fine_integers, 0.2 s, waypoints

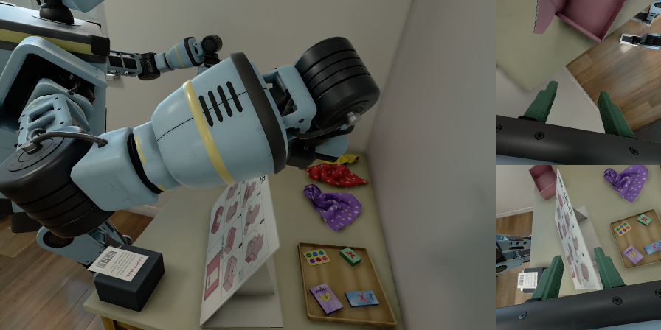R 356 -567 417, 25 58 -78, 83 -54 -13, 44. L 527 251 269, -2 -1 -100, -100 0 2, 58. Base. Camera 87 -906 652, 42 75 -51, 89 -46 7
35634,-56673,41684,-23283,-12038,-7099,4420,52730,25103,26928,22080,-22070,-170,5821,0,0,0

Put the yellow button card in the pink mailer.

35708,-56636,41689,-23279,-12041,-7144,4472,52795,25135,26895,22075,-22068,-189,5821,1867,-2572,714
